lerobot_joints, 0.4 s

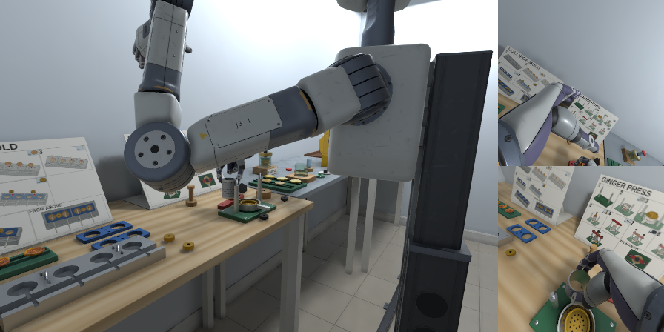R joints 88 54 -109 123 -141 44 -82, 499 -102 119, -3 42 -91, 100 6 -1, 43, tips 15 17 124, 24 74 125, 6 75 125, -10 41 57, -22 41 52. L joints 62 35 -13 117 63 -85 96, 552 138 509, 24 -91 -34, -95 -29 9, 96, tips 15 12 123, 21 -106 124, 4 -106 125, -13 -107 122, -28 -104 102. Torso joints 740. Base. Camera 2 779 368, 42 -89 -19, -90 -43 1
{"right_j1.pos": 87.8, "right_j2.pos": 53.6, "right_j3.pos": -109.0, "right_j4.pos": 123.1, "right_j5.pos": -140.9, "right_j6.pos": 43.8, "right_j7.pos": -82.4, "right_grip.pos": 45, "right_thumb_x.pos": 15.1, "right_thumb_y.pos": 16.7, "right_thumb_z.pos": 124.4, "right_index_x.pos": 23.8, "right_index_y.pos": 74.3, "right_index_z.pos": 125.1, "right_middle_x.pos": 5.8, "right_middle_y.pos": 75.3, "right_middle_z.pos": 125.4, "right_ring_x.pos": -9.9, "right_ring_y.pos": 40.7, "right_ring_z.pos": 57.1, "right_little_x.pos": -21.6, "right_little_y.pos": 40.7, "right_little_z.pos": 51.6, "left_j1.pos": 62.2, "left_j2.pos": 35.0, "left_j3.pos": -13.0, "left_j4.pos": 117.0, "left_j5.pos": 63.1, "left_j6.pos": -85.3, "left_j7.pos": 96.2, "left_grip.pos": 100, "left_thumb_x.pos": 15.0, "left_thumb_y.pos": 12.0, "left_thumb_z.pos": 123.1, "left_index_x.pos": 21.1, "left_index_y.pos": -105.6, "left_index_z.pos": 124.2, "left_middle_x.pos": 4.0, "left_middle_y.pos": -106.2, "left_middle_z.pos": 125.3, "left_ring_x.pos": -12.6, "left_ring_y.pos": -106.9, "left_ring_z.pos": 121.5, "left_little_x.pos": -28.1, "left_little_y.pos": -104.4, "left_little_z.pos": 102.2, "t1.pos": 740.1, "forward.pos": 0.0, "left.pos": 0.0, "turn_left.pos": 0.0}

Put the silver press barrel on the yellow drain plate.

{"right_j1.pos": 91.2, "right_j2.pos": 64.7, "right_j3.pos": -117.1, "right_j4.pos": 128.7, "right_j5.pos": -135.6, "right_j6.pos": 31.2, "right_j7.pos": -100.6, "right_grip.pos": 30, "right_thumb_x.pos": 16.8, "right_thumb_y.pos": 38.0, "right_thumb_z.pos": 120.3, "right_index_x.pos": 22.6, "right_index_y.pos": 63.1, "right_index_z.pos": 123.3, "right_middle_x.pos": 6.4, "right_middle_y.pos": 65.0, "right_middle_z.pos": 121.9, "right_ring_x.pos": -9.9, "right_ring_y.pos": 43.3, "right_ring_z.pos": 55.4, "right_little_x.pos": -21.3, "right_little_y.pos": 40.8, "right_little_z.pos": 51.5, "left_j1.pos": 62.4, "left_j2.pos": 35.0, "left_j3.pos": -13.1, "left_j4.pos": 116.7, "left_j5.pos": 63.2, "left_j6.pos": -85.4, "left_j7.pos": 96.1, "left_grip.pos": 100, "left_thumb_x.pos": 15.0, "left_thumb_y.pos": 12.0, "left_thumb_z.pos": 123.1, "left_index_x.pos": 21.1, "left_index_y.pos": -105.6, "left_index_z.pos": 124.2, "left_middle_x.pos": 4.0, "left_middle_y.pos": -106.2, "left_middle_z.pos": 125.3, "left_ring_x.pos": -12.6, "left_ring_y.pos": -106.9, "left_ring_z.pos": 121.5, "left_little_x.pos": -28.2, "left_little_y.pos": -104.4, "left_little_z.pos": 102.2, "t1.pos": 738.9, "forward.pos": 0.0, "left.pos": -0.1, "turn_left.pos": 0.0}
